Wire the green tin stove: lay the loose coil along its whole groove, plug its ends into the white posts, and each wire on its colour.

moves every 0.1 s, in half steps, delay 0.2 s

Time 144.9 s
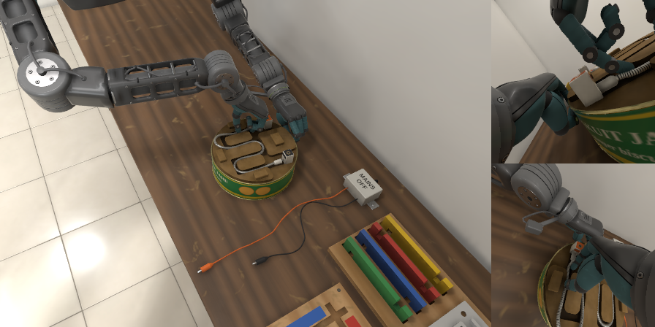C553 R504686419481598493594520528014t514527625i515567625m507544574r490540566e403629397 L540698417526582450463557574000t517461606i520449607m507456568r490459561e489675545

R500502520501444502500e524492509
R501502522501450502500i500501500 Lt501492496i501506496m500500501
R501502512500466500500 Lt503486492i503512492m500500499r500499499
R500502507502480499500i500503501 Lt503484490i503515489m500500498r500499498
Lt503484490m500500497r500499497
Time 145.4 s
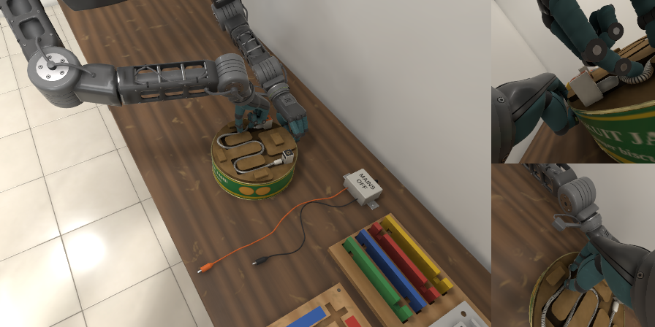C553 R505686421486598485571521567012t515527625i515564625m507544574r490540566e408628399 L540698417526582450463557574000t517460605i519449607m507456568r490459560e490675545

Ri500504501 Lt503483490m500500497
Ri500505501 Li503516489r500499498
Lt503488493i503512492m500500497r500499498
Ri500506501 Lt502493496i502508495r500499498
R500504507500498500500 Lt501497498i501503498m500499497r500499498
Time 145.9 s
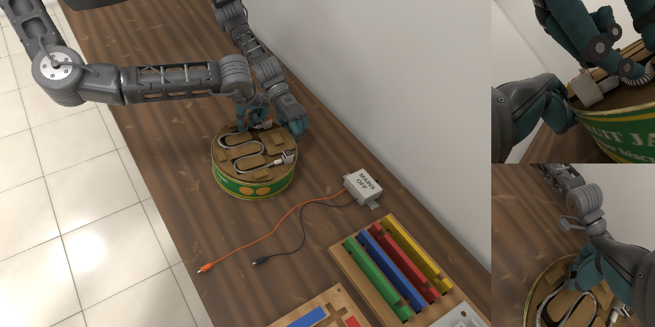C553 R505686422487598485568520571011t515527625i515564625m507544574r490540566e409628399 L540698417526582450463557574000t517459606i519449608m507456564r490457557e490675545

R500504510500492500500i500506501 Lt501499499i501502499m500499499
R501504514500478500500 Lm500500502r500501502
R501504514501466502500i500507502 Lm500500505r500502504
R501504514501470502500i500508502 Li500501499m500501505
R499504513501480502500 Lr500501503
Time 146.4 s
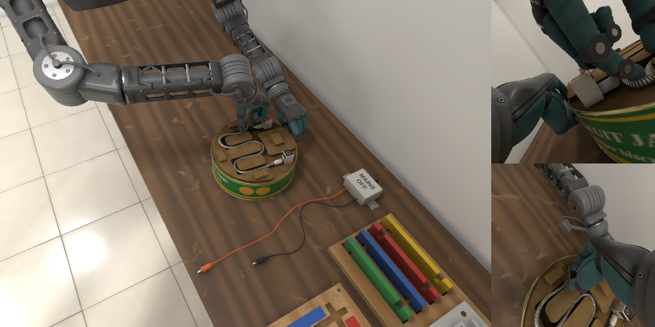C553 R505686422488598483563520575011t515527625i515564625m507544574r490540566e410628400 L540698417526582450463557574000t517460606i520449608m507455562r490457555e490675545

Ri500511502 Lm500500502
Ri499511502 Li500501499
Ri499512502
Ri499513502
R496504508502504499500t500496500i500518501
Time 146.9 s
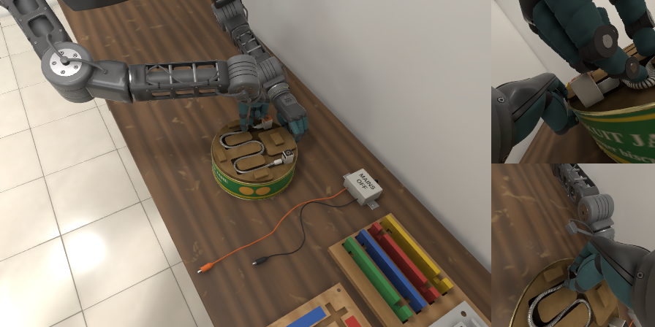C553 R506686423490598482550521584011t515527625i515563625m507544574r490540566e413628402 L540698417526582450463557574000t517460606i519449608m507456568r490459560e490675545

R491504502503530498500t500491500i500525500 Lt501493496i501507496r500500501
R485506493506558495500i500526500 Lt502487492i502512492m500500499r500500499
R484506492508560494500i501524500e447512472 Lt503484490i504515489m500500498r500499498
R488506494506544495500e460506480 Lt503485491i503513490m500500497
R492506496503526498500i500515499 Lt503484490i503514489m500500497r500499498
R493506498503516498500i500511500 Lt503484490i503515490r500499498
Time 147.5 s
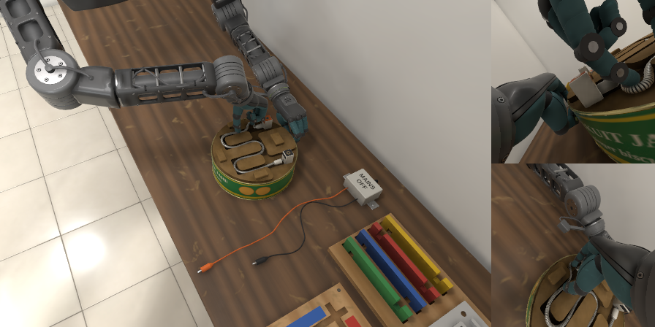C553 R503685421489599489576515564028t515519625i515579625m507544574r490540566e403629396 L539698417526582450463557574000t517459606i519450607m507456566r490458559e490675545

R494506499t500508499i499498500r500500499 Lt503485491i503513491m500499498r500499498
Rt501518497i501483499m500500497r500500497 Lt503484489i503515489
R500506503498496501500t502526493i502472496
R501502504498488501500t503524492i503473494m500500497r500500497
R499500508500482500500t503513496i501487497m500500497r500500497
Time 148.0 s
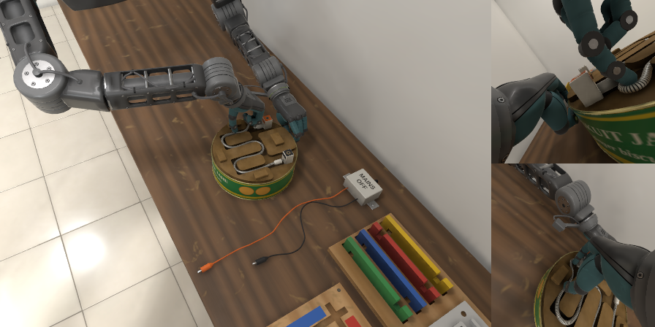C553 R502686421490599492581513557021t515525624i516579625m507544573r490540565e401630395 L540698417526582450463557574000t517459606i519449607m507455563r490457556e490675545

R496502511503480500500t502477504i498512502m500500503r500500503
R495502514503480500500t504471505i498515503m500499504
R498502514500480500500t505469504i498516502
R500504510500482500500t502488500i499514501m500500501 Lt503486491i503513491m500500499r500500499
R500506507500484500500t499502500i499512501 Lt502491494i502508494m500499497r500499498
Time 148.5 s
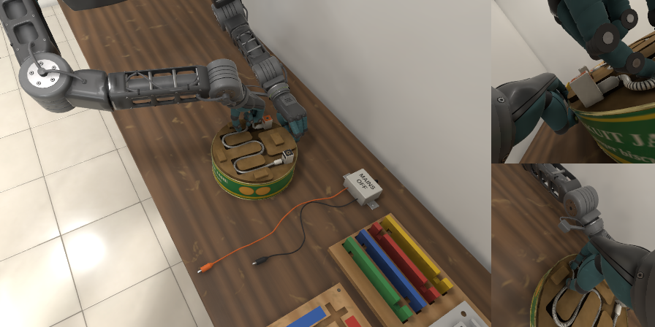C553 R502686422491599491573513568018t515523624i516569625m507543573r490540565e403630397 L540698417526582450463557574000t517459606i520450607m507455563r490457556e489675545

R499506506t498508500 Lt501496497i501504497
R499506506500496500500i499509501 Lt501500499i501500500
Rt499504500 Lt501497498i501502498m500501503r500501502
Lt502491494i502508494m500502505r500502503
Ri500508500 Lt503485490i503514490
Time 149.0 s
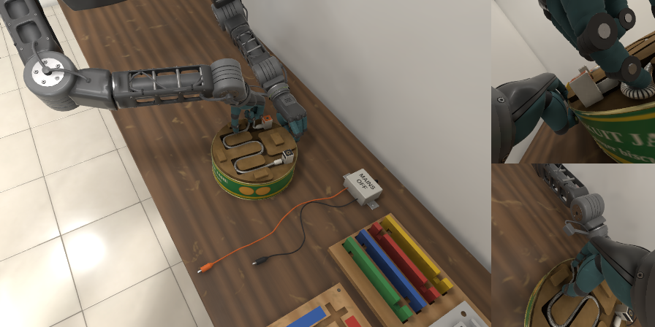C553 R503685423493599490565512575028t515517625i514576626m507543574r490540566e404630398 L540698417526582450463557574000t517460606i520449607m507454560r490456554e489675545

R497506500501506502500i500507500 Lt503484490i503514490m500500501r500500501
R498504497503512498500 Lt503486492i503513492r500499499
R497500492513516488500 Lt502490495i502509495m500499498r500499498
R494494489523516478500i500505500 Lt502489494i502510494
R493492488527512473500i500502500 Lt502487493i502511493
